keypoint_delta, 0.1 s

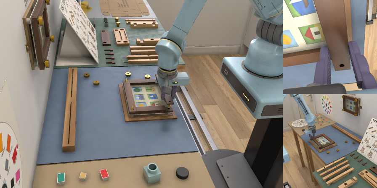R 117 575 839, 0 100 1, 99 0 16, 25. Base. Camera 640, 3 56 83, 100 -6 0

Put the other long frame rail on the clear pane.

R500505500510500502490500498 B500500500
